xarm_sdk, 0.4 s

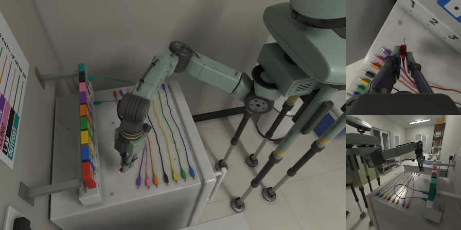R 784 140 89, 22 14 -97, 56 -83 1, 11. Base. Camera 761 526 821, -20 -59 -78, -96 26 5
arm.set_servo_cartesian([784.1, 139.9, 88.8, 179.7, -15.0, 33.9])
arm.set_gripper_position(78)
base.move(0.0, 0.0, 0.0)

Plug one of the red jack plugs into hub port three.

arm.set_servo_cartesian([792.6, 91.8, 68.5, 179.9, -14.9, 5.2])
arm.set_gripper_position(1)
base.move(-0.1, 0.0, 0.0)
